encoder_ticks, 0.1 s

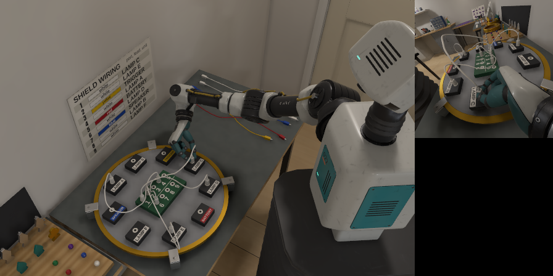R joints 26 43 47 94 -103 -42, 367 -400 77, -46 63 -62, 82 58 -1, 0, tips 19 36 124, 16 57 125, 6 45 63, -10 43 56, -22 42 51. Torso joints 434. Base. Camera 362 520 1142, -4 -69 -72, -100 6 0
2349,2536,2579,3120,877,1574,0,19,36,124,16,57,125,6,45,63,-10,43,56,-22,42,51,434,0,0,2048

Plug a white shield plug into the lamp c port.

2336,2537,2585,3121,885,1571,0,18,60,114,21,33,113,6,45,63,-10,43,56,-21,41,51,433,0,0,2048
